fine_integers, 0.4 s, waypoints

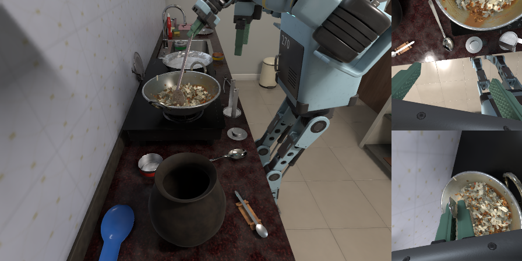R 520 9 1211, 66 15 -74, -62 -45 -64, 5. L 361 257 1241, 0 1 -100, -35 -93 -1, 108. Base. Camera 520 945 1453, -1 -78 -62, -100 2 -1
51969,877,121062,-22129,12641,-7247,505,36086,25709,124138,-30829,5653,72,10768,0,0,0

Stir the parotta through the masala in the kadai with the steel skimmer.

47592,-3418,121483,-22358,12646,-7198,0,36066,25696,124146,-30820,5650,73,10768,-13,-20,-1
